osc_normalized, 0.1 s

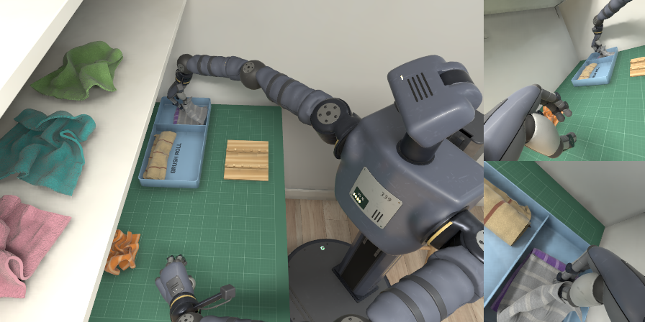R 286 -843 848, -29 14 -95, 76 -57 -31, 0, tips 14 39 125, 25 49 125, 8 52 126, -10 43 56, -22 41 51. L 586 -133 966, -23 -39 -89, -11 92 -38, 24, tips 14 -27 124, 24 -66 125, 7 -66 125, -10 -40 66, -22 -40 59. Base. Camera 630 231 1840, -32 -54 -78, -86 51 0

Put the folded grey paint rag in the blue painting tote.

[0.012, -0.007, -0.013, -0.013, -0.010, 0.000, 1.00, 0.000, 0.000, 0.000, 0.000, 0.000, 0.000, 0.000, 0.000, 0.000, 0.000, 0.000, 0.000, 0.000, 0.000, 0.000, 0.000, 0.000, 0.000, 0.000, 0.000, 0.000, 0.49, 0.000, 0.000, 0.000, 0.000, 0.000, 0.000, 0.000, 0.000, 0.000, 0.000, 0.000, 0.000, 0.000, 0.000, 0.000, 0.000, 0.000, 0.000]
